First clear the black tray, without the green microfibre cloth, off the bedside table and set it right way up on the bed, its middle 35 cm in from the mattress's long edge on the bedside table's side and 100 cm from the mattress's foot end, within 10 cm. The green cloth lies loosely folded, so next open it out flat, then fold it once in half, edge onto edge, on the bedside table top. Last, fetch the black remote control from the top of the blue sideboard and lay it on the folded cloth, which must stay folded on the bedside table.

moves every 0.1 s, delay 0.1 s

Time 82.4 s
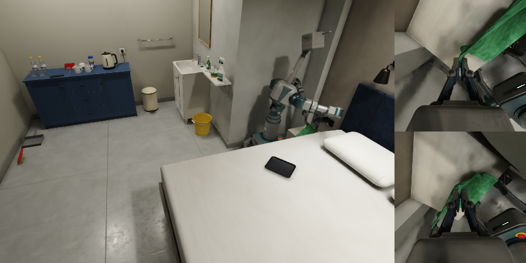C535 R849869795517598513435522427002e833772721 L836869836521598499447511416002e794769894

R532524507502500492500 L529524513503499492500e502521487
R531524508502500492500 L529524513503499492500
R531524507501501492500 L529524512503499492500e497530488
R530523506501501493500 L528524512503499492500e496532488
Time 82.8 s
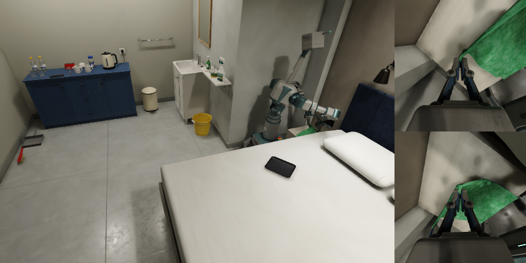C535 R862880799527595517438530428002e832780728 L849881840531595502450519416002e794779889

R529522507501501493500 L526523512503500493500
R527521506501501493500 L524521511502500494500
R524520505501501494500 L522520510502499494500
R522519504501501495500e493518523 L520519510502499495500
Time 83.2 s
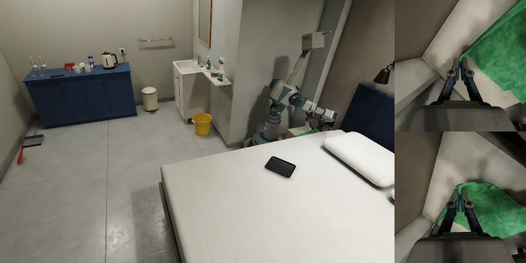C535 R873891802535592519440537429002e830789736 L860892844539592504451525416002e793789882

R520518503501501496500e492517524 L518518509502499496500
R519517503501501496500 L517517509502499496500
R516515502500501496500 L514515508502500496500
R513512501500501497500 L511512506
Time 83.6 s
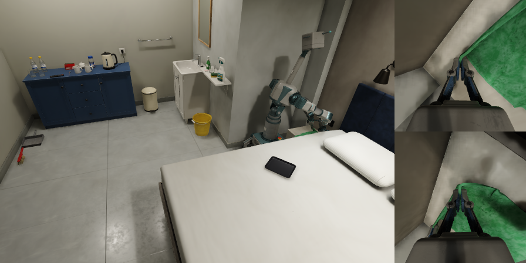C535 R881900805539590521442541430002e826796746 L868901846543590506453528416002e792798872

R509505499 L506506505501499498500
hold
hold
hold
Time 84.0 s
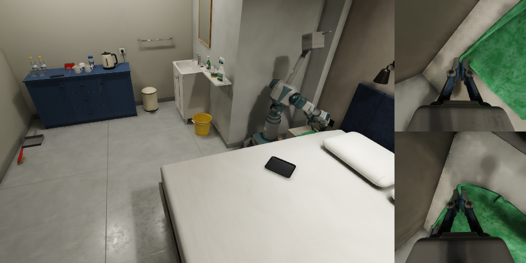C535 R884903806540589521442543430002e825798748 L870904847545589507454530416002e791800868

hold
hold
R501497497499501499522 L499497503501500499522
hold
hold
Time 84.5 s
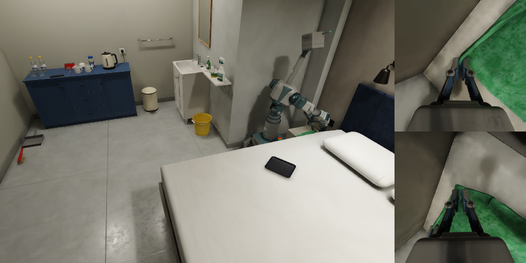C535 R884903805541589520442543430022e825798748 L871904848545589507454530417018e791800869

hold
hold
hold
R498496500 L498495499
R498488500 L498487499
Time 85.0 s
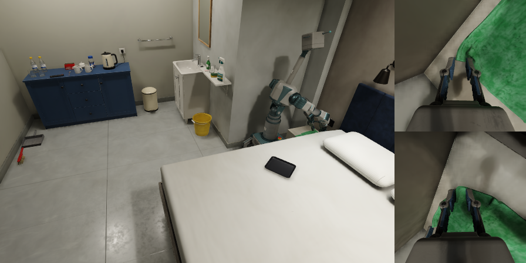C535 R884903805541589520442543430024e825798748 L871904848545589507454531417024e792800869

R498478499 L497478500
R494469496498497500500e513477484 L493469498499499501500e507476522
R488466494497494501503e514472482 L488466496499499502503e507473523
R483475492495490502500 L482475493499498504500
